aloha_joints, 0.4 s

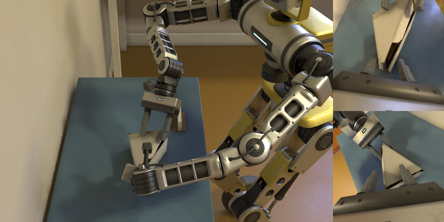R joints 79 28 -92 108 -133 51 54, 484 45 859, 49 52 -70, 66 -74 -8, 58. L joints 62 19 -49 36 -81 91 -122, 554 122 789, -20 -73 -66, -81 50 -31, 52. Torso joints 330. Base. Camera 870 1052 1835, -30 -71 -63, -92 39 0
[1.090, 0.327, -0.858, 0.626, -1.417, 1.596, -2.126, 0.47, 1.375, 0.484, -1.610, 1.886, -2.325, 0.882, 0.935, 0.52, 0.330, 0.000, 0.000, 0.000]

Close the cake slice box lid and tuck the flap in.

[1.090, 0.327, -0.858, 0.627, -1.417, 1.596, -2.125, 0.47, 1.404, 0.491, -1.570, 1.789, -2.022, 0.836, 0.812, 0.52, 0.330, 0.000, 0.000, 0.000]
